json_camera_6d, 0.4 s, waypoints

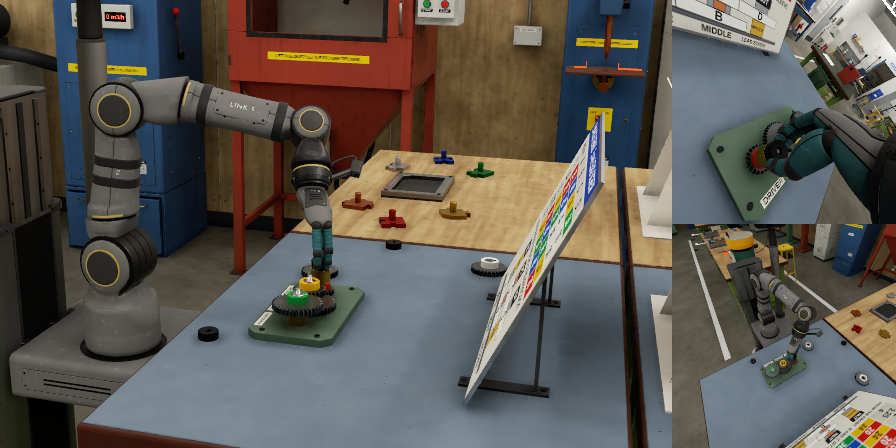R -24 57 1490, -1 95 31, 7 31 -95, 22, tips 12 23 104, 21 57 105, 5 58 105. Base. Camera 558, 1 -96 -29
{"arm": {"position": [-0.024, 0.057, 1.490], "rotation": [0.998, -0.009, 0.068, 0.068, 0.312, -0.948], "gripper": 0.022, "thumb": [0.012, 0.023, 0.104], "index": [0.021, 0.057, 0.105], "middle": [0.005, 0.058, 0.105]}, "base": [0.000, 0.000, 0.000]}

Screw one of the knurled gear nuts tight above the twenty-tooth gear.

{"arm": {"position": [-0.023, 0.058, 1.490], "rotation": [0.937, 0.119, -0.330, -0.350, 0.269, -0.897], "gripper": 0.026, "thumb": [0.012, 0.021, 0.104], "index": [0.021, 0.059, 0.105], "middle": [0.005, 0.060, 0.105]}, "base": [0.000, 0.000, 0.000]}
